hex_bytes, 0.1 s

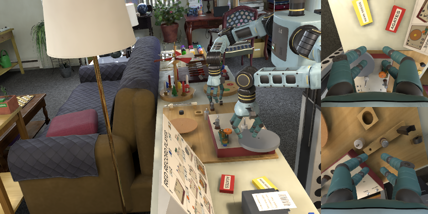R 232 652 1472, 2 100 -1, 57 0 82, 27, tips 18 -22 131, 19 21 131, -19 21 131, -19 -21 131. L 269 591 992, 1 100 0, -100 1 2, 34, tips 18 25 131, 19 -25 131, -19 -25 131, -19 25 131. Base. Camera 772, -4 42 91, 100 10 0

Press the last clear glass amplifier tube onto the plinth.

821834814800800800C208008008008008008008008008008008008007FB7FD7FD800800800B29800800800800800800800800800800800800800800800
